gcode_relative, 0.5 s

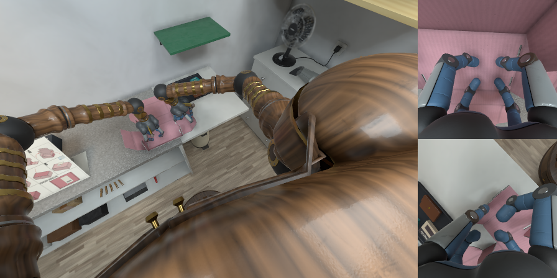R 677 -226 78, -2 -43 -90, 4 90 -43, 21, tips 0 -7 182, 34 0 132, 0 34 132, -34 0 132. L 693 45 21, 0 0 -100, -71 70 0, 58, tips 0 38 179, 38 0 179, 0 -39 179, -38 0 179. Base. Camera 91 -35 849, 41 -24 -88, -51 -86 0

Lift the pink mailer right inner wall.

T1 G91 G1 X-1.8 Y-41.4 Z-22.3 A17.0 B-0.5 C-0.3 S1.9
T1 M100 (thumb) 0.0 6.3 -3.9
T2 G91 G1 X0.1 Y-0.7 Z-0.1 A0.0 B0.0 C0.0 S62.8
T2 M100 (thumb) 0.0 -1.0 -0.9
T2 M100 (middle) 0.0 1.1 0.5
T2 M100 (ring) 0.4 0.9 -0.9
M100 (base) 0.0 -0.1 0.0
